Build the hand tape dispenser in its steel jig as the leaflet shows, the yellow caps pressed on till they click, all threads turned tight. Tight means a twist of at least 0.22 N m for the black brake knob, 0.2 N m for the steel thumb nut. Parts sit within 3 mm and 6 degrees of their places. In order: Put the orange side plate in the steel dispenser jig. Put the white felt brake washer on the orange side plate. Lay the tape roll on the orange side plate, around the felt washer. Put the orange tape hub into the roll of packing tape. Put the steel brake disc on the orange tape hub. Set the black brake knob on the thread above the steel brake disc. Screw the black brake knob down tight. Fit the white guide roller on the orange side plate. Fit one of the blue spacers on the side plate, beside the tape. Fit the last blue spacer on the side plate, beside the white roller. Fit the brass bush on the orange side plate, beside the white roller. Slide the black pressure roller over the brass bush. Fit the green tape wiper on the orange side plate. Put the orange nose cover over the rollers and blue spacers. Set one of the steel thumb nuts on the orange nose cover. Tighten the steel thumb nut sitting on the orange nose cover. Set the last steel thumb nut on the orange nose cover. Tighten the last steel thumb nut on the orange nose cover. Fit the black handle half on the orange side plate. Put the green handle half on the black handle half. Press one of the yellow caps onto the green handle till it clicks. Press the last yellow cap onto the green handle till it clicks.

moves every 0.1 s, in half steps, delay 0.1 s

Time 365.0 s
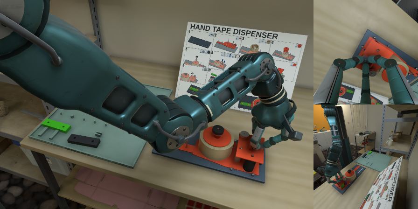C539 R573632369500600501410499543014t500484652i514508653m488507652e503583337

R499508498496622502500i499500500m498501501
R499508498496610502500
R499510498496598502500m498501502
R499504498496578502500
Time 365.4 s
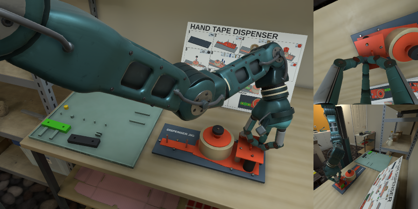C539 R573632369500600501470499595013t500485652i512507652m487507652e513570346

R499494498496542502500i501501501
R499490498498494501500i502501501
R500492500500440500500m500500499
R496496497500404500500m501499499
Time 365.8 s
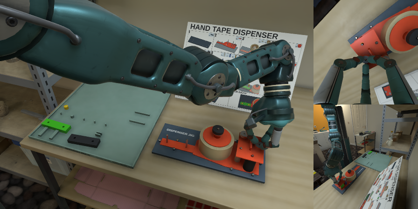C539 R573631369499600500485499599014t500485652i513508652m486508654e518563348

R496496497500388500500
R499498498500382500500
R500502500500380500500
R501502497500378500500
